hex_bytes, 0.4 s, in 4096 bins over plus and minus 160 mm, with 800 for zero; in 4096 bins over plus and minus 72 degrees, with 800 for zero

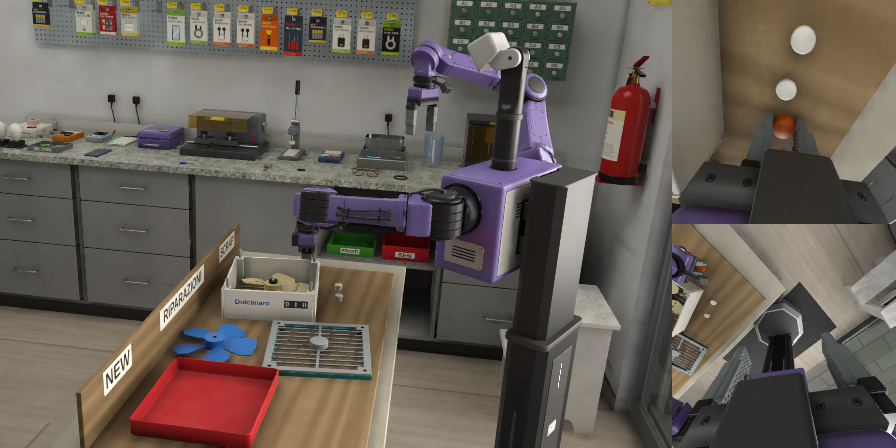R 267 336 2001, 0 100 0, 66 0 75, 94. L -52 757 1888, 0 100 0, 2 0 100, 28. Base. Camera 787, 1 31 95, 100 -5 0

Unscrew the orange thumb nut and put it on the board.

8008008008008008000007FF8008138017FD803847800800800
